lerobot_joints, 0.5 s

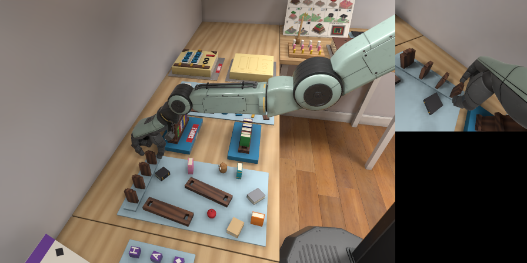R joints 10 40 41 1 -43 -2, 822 -105 63, 2 -1 -100, 99 -15 2, 27, tips 19 24 148, 20 88 150, 8 52 90, -13 49 80. Torso joints 799. Camera 582 487 690, 9 -75 -66, -100 -9 -3
{"j1.pos": 9.7, "j2.pos": 40.0, "j3.pos": 41.5, "j4.pos": 0.9, "j5.pos": -43.2, "j6.pos": -1.8, "grip.pos": 23, "thumb_x.pos": 18.9, "thumb_y.pos": 24.3, "thumb_z.pos": 148.2, "index_x.pos": 19.5, "index_y.pos": 88.2, "index_z.pos": 150.0, "middle_x.pos": 8.2, "middle_y.pos": 52.0, "middle_z.pos": 89.6, "ring_x.pos": -13.4, "ring_y.pos": 48.6, "ring_z.pos": 79.7, "t1.pos": 799.3}

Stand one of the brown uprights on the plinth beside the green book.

{"j1.pos": 9.7, "j2.pos": 40.0, "j3.pos": 40.6, "j4.pos": 0.9, "j5.pos": -42.3, "j6.pos": -1.7, "grip.pos": 21, "thumb_x.pos": 19.4, "thumb_y.pos": 26.8, "thumb_z.pos": 148.7, "index_x.pos": 19.5, "index_y.pos": 84.7, "index_z.pos": 150.0, "middle_x.pos": 8.1, "middle_y.pos": 51.8, "middle_z.pos": 89.3, "ring_x.pos": -13.4, "ring_y.pos": 48.6, "ring_z.pos": 79.8, "t1.pos": 799.3}
